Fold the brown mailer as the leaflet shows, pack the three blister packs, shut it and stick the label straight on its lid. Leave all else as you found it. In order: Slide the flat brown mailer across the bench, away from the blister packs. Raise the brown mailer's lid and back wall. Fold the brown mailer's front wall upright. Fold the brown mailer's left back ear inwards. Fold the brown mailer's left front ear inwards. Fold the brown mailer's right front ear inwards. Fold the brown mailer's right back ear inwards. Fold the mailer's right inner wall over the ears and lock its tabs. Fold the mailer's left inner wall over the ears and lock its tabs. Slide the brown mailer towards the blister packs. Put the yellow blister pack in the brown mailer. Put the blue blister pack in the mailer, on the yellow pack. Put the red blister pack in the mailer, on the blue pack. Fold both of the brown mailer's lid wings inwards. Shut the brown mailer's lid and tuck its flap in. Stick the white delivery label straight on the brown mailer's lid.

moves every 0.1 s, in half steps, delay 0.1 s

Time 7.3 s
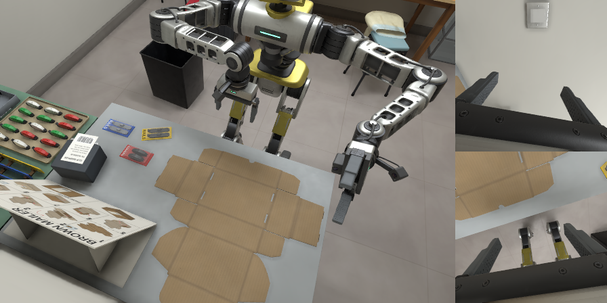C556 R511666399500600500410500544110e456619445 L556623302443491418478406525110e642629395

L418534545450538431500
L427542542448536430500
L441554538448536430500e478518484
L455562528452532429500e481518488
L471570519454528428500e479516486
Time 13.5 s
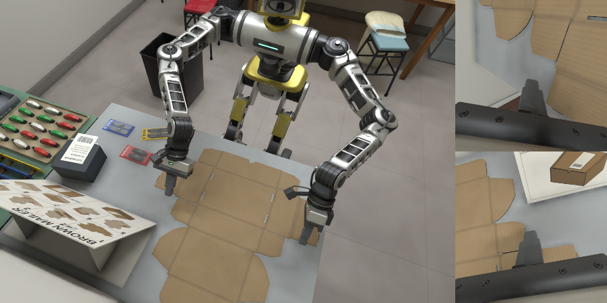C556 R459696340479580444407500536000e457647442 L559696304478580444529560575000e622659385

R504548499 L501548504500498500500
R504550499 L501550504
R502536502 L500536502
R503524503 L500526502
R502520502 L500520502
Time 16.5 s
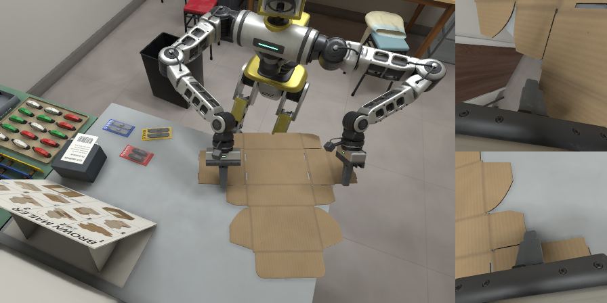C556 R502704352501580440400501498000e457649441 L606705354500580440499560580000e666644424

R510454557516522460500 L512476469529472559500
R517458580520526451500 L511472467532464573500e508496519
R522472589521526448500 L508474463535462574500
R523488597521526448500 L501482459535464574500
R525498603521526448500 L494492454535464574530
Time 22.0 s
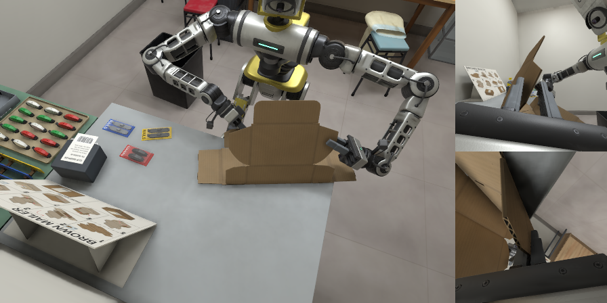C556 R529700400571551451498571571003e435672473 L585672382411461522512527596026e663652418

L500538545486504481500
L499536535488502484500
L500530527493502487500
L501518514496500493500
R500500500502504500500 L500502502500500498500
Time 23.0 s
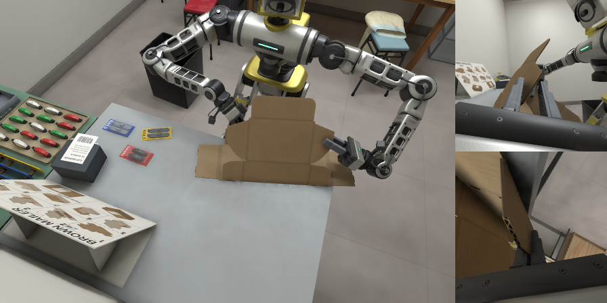C556 R530699402566558453507558581003e435671471 L584673380413462532523527593026e662654417

R509492512542522495500 L468458382540506522500
R506494511543524493500 L461476379549506510500
R508496508543524491500 L460492382555510500500
R506498509541522489500 L471514394556514492500
R506498507538522488500 L487534411550516487500
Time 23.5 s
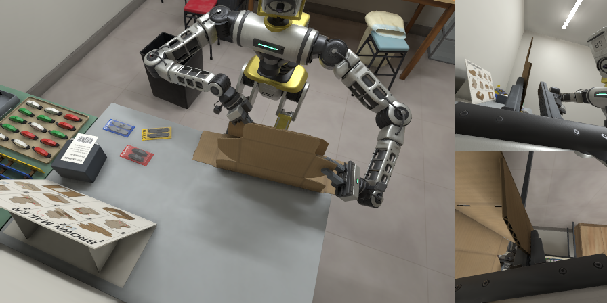C556 R532697405562570464528523593003e438669464 L575667349420443519531489595026e646671402

R503498505532518489500 L504542432538514488500
R503498503525514491500 L514542452527512490500
R500500502513508495500 L511526475513506495500
hold
L500500498500500500500
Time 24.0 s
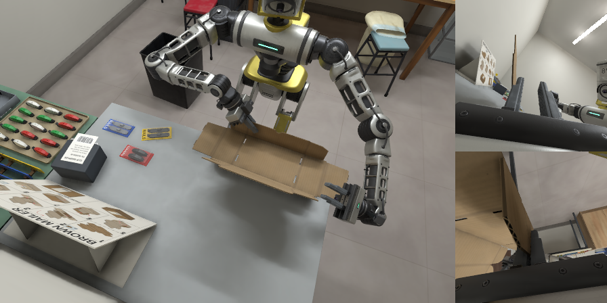C556 R533696406563572472540501592003e440669462 L575676336417447514538463585026e631677394

hold
L500500500
hold
L500504500499498494474
L499522494485494470500
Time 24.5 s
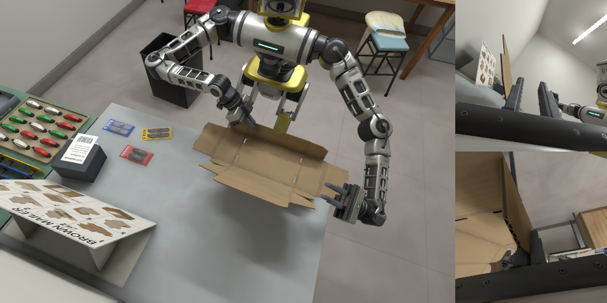C556 R533696406563572472540501592003e440669462 L575676336416447514538462585021e631677394

L497542488472490447500
L496560482467488435500
L496574480465488434500e517460494
L490580484465488434500e527458502
L484578491467488433500e543456517
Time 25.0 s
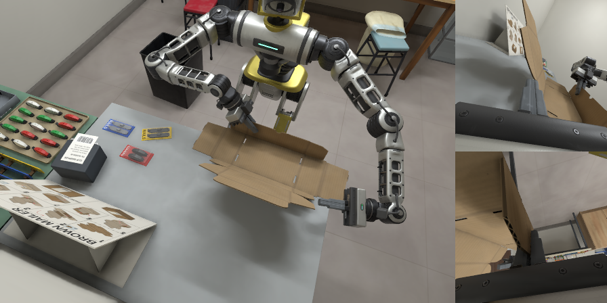C556 R533696406563572472540501592003e440668462 L574691332401500512512476596000e635669393

L477570505467488433500
L475556518468488439500
L492512541479492462500
L510468563
L509450570
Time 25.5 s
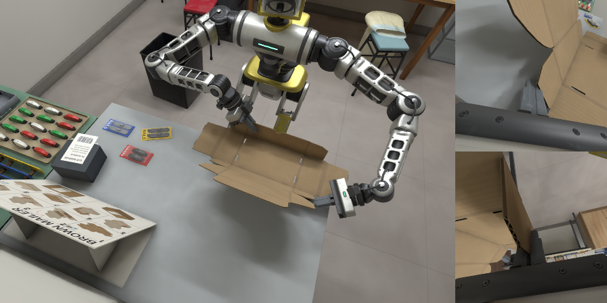C556 R533696406563572472540501592003e440669462 L571702338412547497497500600000e648658400

L495450569
R500502500502502500500 L467458565
L443470559
L427490542
L425506521
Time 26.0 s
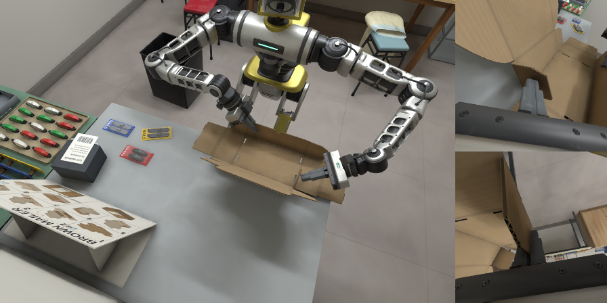C556 R533696406564572471541500591003e440669463 L563692355412547497496500600000e658652411

L435518504
L451524492
L464526483
L473526481e474508473
L485516489
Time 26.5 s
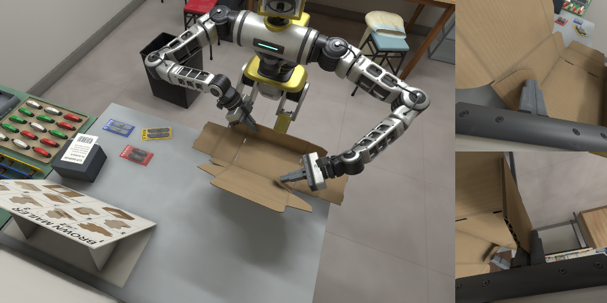C556 R533696406563572471541500591003e440669462 L549697354412547498497499600000e651655403

L500502498
L525482513
L550466524
L572466513
L584478502500502500500
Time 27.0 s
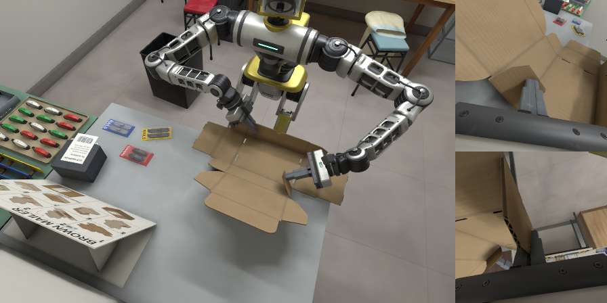C556 R533696406563572471541500591003e440669462 L555693357412547497497499600000e654653405

L596500528500514500500
L605518561500524500500
L612522572500528500500
L614518571500530500500
L604512574500530500500
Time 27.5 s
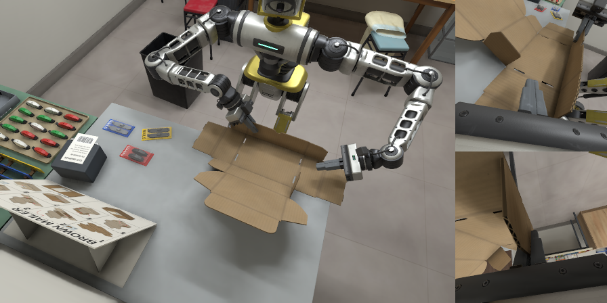C556 R533696406563572471541500591003e440669462 L584695368413547512514500599000e664648420

L581510581500530500500
R500500500 L511510590502530500500
L447506583502528500500
L447502520500518500500
L473500451
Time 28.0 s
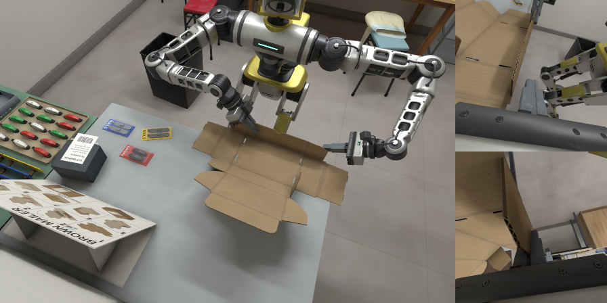C556 R533696406563572472541500591003e440669462 L590697389419547534539500592000e668644429

L470500427
L448498438
L426498463
L417498487
L427498512
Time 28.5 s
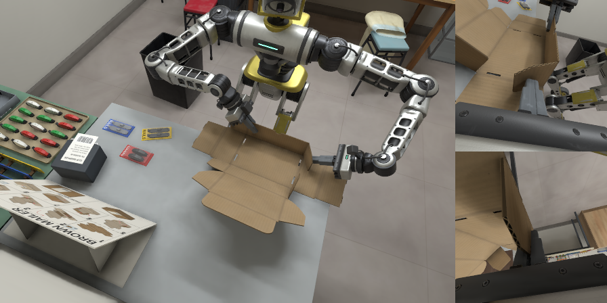C556 R533696406563572471542501591003e440669462 L576697375419547536540499592000e661651414

L441500529
L458502544
L470502552
L486502546
L496500536
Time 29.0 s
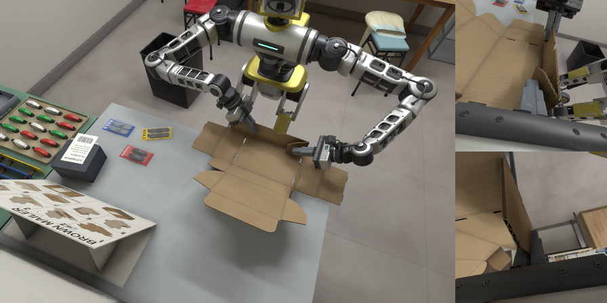C556 R533696406563572471541500591003e440669462 L564697385419547535540500592000e659652412

L500500520
L500500502
L507500468
L519500437e486504474
L537498437e490498484
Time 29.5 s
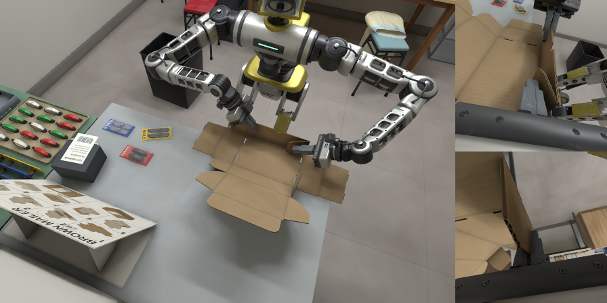C556 R533696406563572472540500591003e440669462 L565697384419547535540500592000e660652413

L550496448499500496500
L546484455492500481500
L531468454484500463500
L518454459482500455500
L505446466482500455540
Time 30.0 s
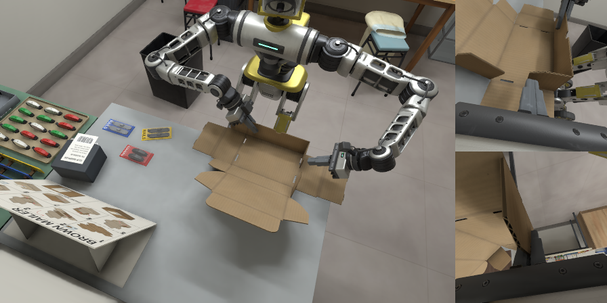C556 R533696406563572472541500591003e440669462 L575691370429564531540500592000e658651410

L488444474482500453540
L474452475482500453540
L462478467482500455540
L459506460482500455540e425476437
L462518465482500455535e425476445
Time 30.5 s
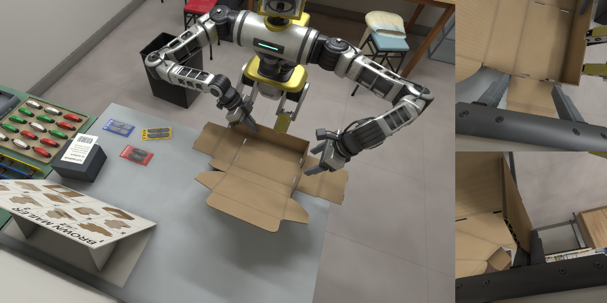C556 R533696406563572472541500591003e440669462 L569681361464592516540499592086e646646398

L472516473481500459500e431476458
Re498496500 L484510485488500474500e458488478
hold
hold
hold
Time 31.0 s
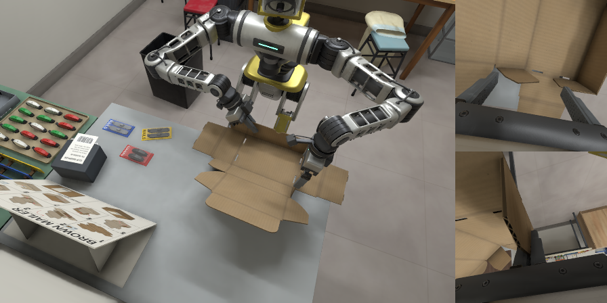C556 R533696406563572472541500591003e440668462 L564684356488599506539500592110e632642388

hold
hold
L498512502
L500522508500502500500
L507516521
L513504532500500500492
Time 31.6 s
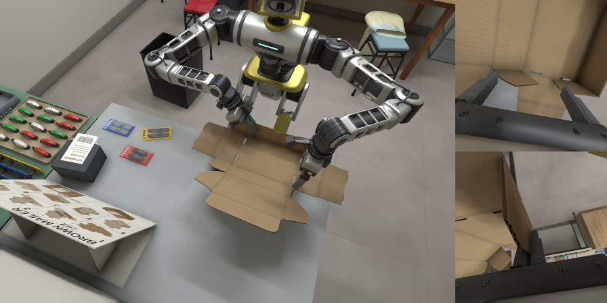C556 R533696406563572472541500591003e440668462 L564687358487599506540500592110e633643389

L514498534
L513500532502500500471
L509504525
L508510519502500500492
L509514521
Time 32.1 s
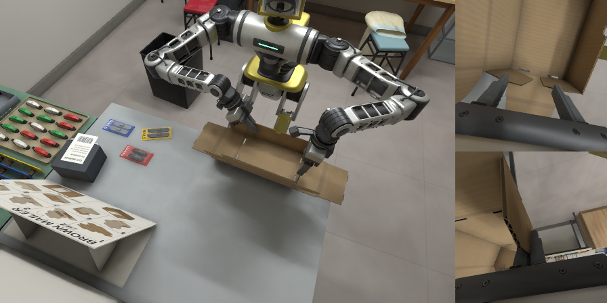C556 R533696406563572472541500591003e440668462 L567686365487599505540500592068e638643392

L509518525502500500495
L508522519
R500500500502500500528 L504522509
R500498500502500498500 L503524505
R494496501501500496500 L500526502503500497500
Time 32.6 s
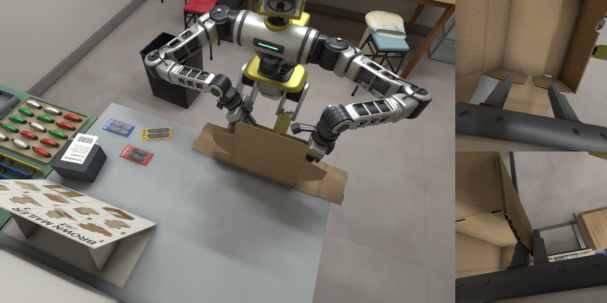C556 R533696406563573472540501591023e440668462 L569688370486599504540502592062e642644394

R460492513497500488500 L502526502
R424488525492500481500
R406502529491498479500
R412516521491498479500
R439516495490500473500
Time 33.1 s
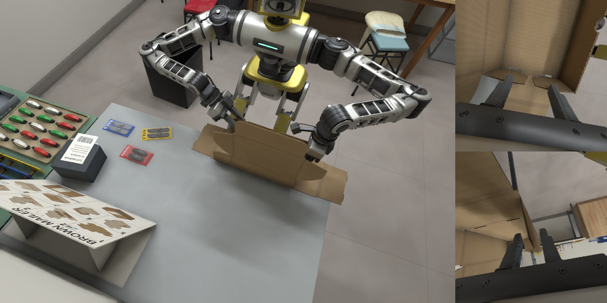C556 R517696412572562468540500592031e431670480 L569688370486599505540501592062e642645394

R468506466490504472500
R489500441492508481500
R505500427497510495500
R527500429500510500500
R548500438500512500500
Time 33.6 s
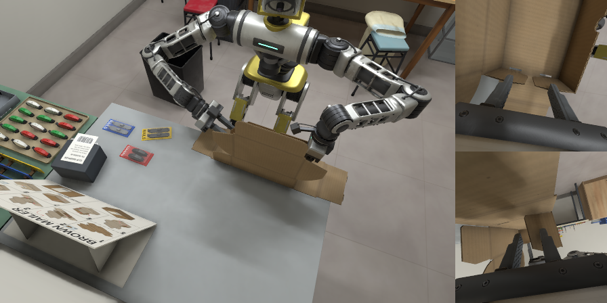C556 R511697400579547460545500589031e432676486 L569688370486599505540501592062e642645394

R561500460500512500500
R566500482500510500500
R564500502e512494469
R559502518500502500500
R544502523
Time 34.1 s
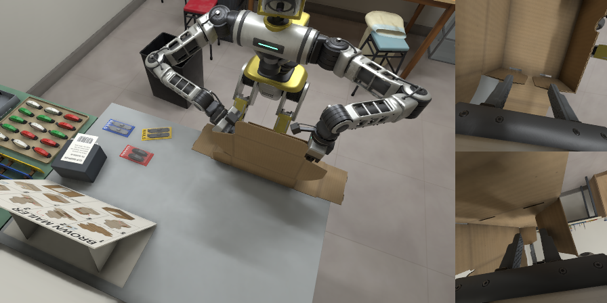C556 R527697394575547454552500585031e437676472 L569688370487599505540501592062e642645394

R527502523
R513502514
R500502500
R473500477
R443500463
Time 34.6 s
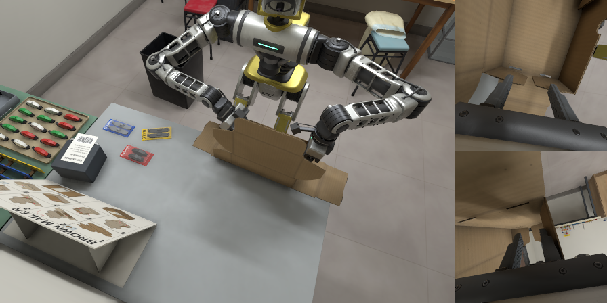C556 R532697397576547454552500585031e438677471 L569688370486599505540501592062e642645394

R427502473500496500500
R421502493500494500469
R408496500
R395492496500504500500
R391498479500506502500
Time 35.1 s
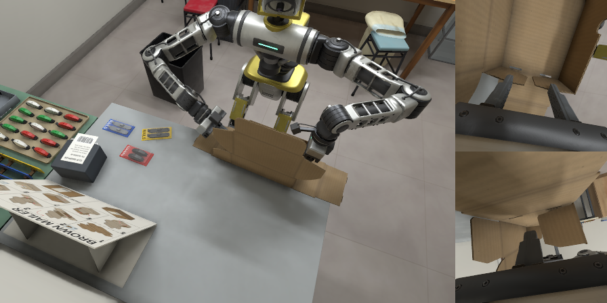C556 R509696394576547455550500586000e433675480 L569688370486599505540501592062e642645394

R399504459500506502500
R427506438500506500500
R463508424502508500500
R517506417500508500500
R556506428500508500500
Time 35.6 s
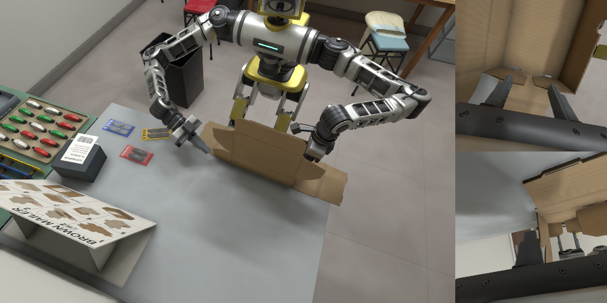C556 R489697380573547451556500583000e433675479 L569688370487599505540501592062e642645394

R551504491500508502500
R526502554500510502500
R528500574500516500500
R550502561500520500500
R569502536500520500500
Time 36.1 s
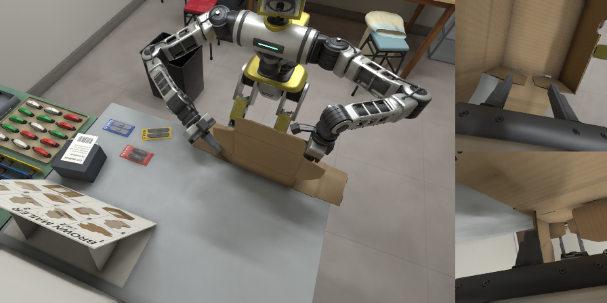C556 R501697385567547442565500576000e433674479 L569688370487599505540501592062e642645394

R579502514502520500500
R575500488502518500500
R564500466500518498500
R547500453500514498500
R532500448e534508450
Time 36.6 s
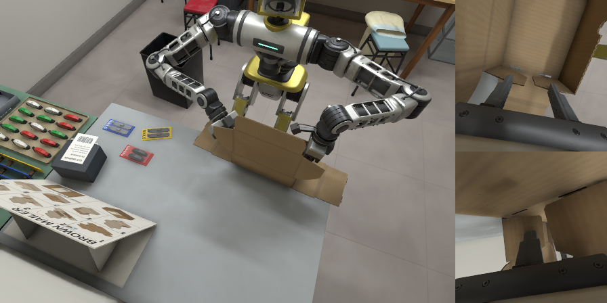C556 R520697383556547432577500564000e437678473 L569688370487599505540501592062e642645394

R516502453
R504502462
R501502477
R500500490
R494500520
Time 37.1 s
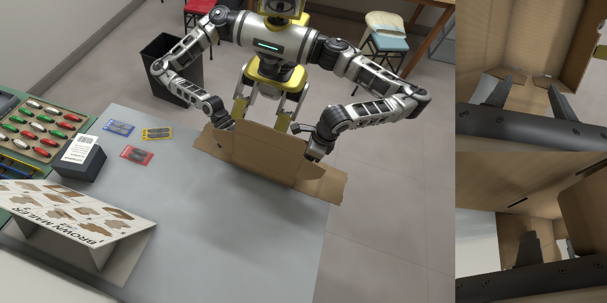C556 R523697374555547431578500563000e443678464 L569688370487599505540501592062e642645394

R482502551
R464502561500494500500
R446502555502486502500
R431496552506480507500
R426490553509478514500
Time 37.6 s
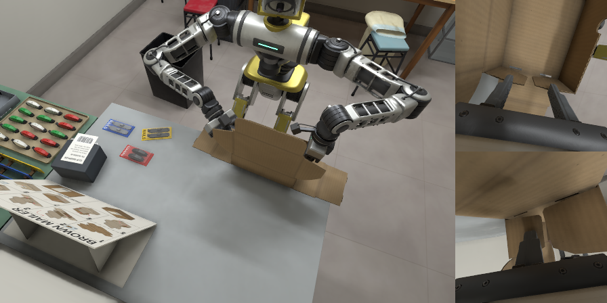C556 R514697388559548435574500568000e435675475 L569688370487599505540501592062e642645394

R425488557512478518500
R425494559514478517500
R425502561514478517500
R427512561514478517500
R429522560513478520500e490474547
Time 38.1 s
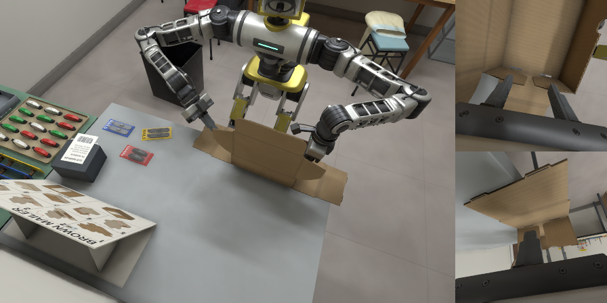C556 R494695405561564454559502581000e426662492 L569688369487599505540501592062e642645394

R432528562513478520500
R440526554514478517500
R454522543514478517500
R472512522509486512500
R489506506505494505500
